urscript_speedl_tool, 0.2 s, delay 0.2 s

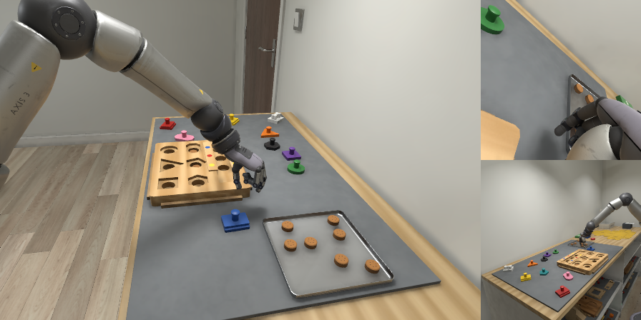R 33 386 569, 0 100 0, 97 0 -23, 21, tips 12 16 104, 13 62 105, 6 37 63, -8 34 55. Base. Camera 1250, 2 48 88, 100 -3 0

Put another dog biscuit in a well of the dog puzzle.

speedl(in_tool([-0.101, 0.175, 0.009, 0.01, 0.01, 0.07]), a=5)
rq_move(189)
set_thumb([0.000, 0.000, 0.000])
set_index([0.000, 0.000, 0.000])
set_middle([0.000, 0.000, 0.000])
set_ring([0.000, 0.000, 0.000])
set_base([0.000, 0.000, 0.00])
